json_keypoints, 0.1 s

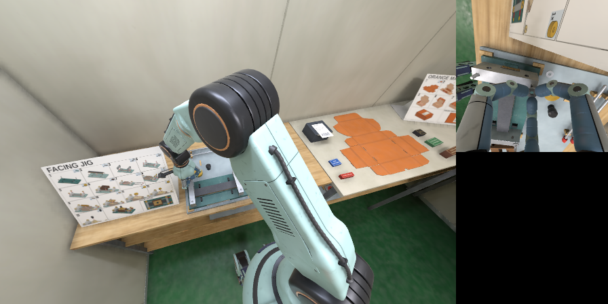R 411 288 90, 0 0 -100, 96 -28 0, 13, tips 0 -14 132, 12 7 132, -13 7 132. Base. Camera 44 192 734, 59 -15 -79, -24 -97 0
{"arm": {"points": [410.7, 288.0, 210.3, 395.5, 293.0, 90.2, 426.8, 283.7, 90.3], "thumb": [0.0, -14.2, 132.1], "index": [12.3, 7.0, 132.2], "middle": [-12.8, 7.3, 132.3]}, "base": [0.0, 0.0, 0.000]}

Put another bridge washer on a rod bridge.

{"arm": {"points": [410.5, 287.9, 201.1, 401.5, 291.1, 81.1, 420.6, 285.4, 81.2], "thumb": [0.0, -9.3, 129.0], "index": [6.3, 3.5, 127.7], "middle": [-6.3, 3.7, 127.8]}, "base": [-0.1, 0.1, 0.000]}
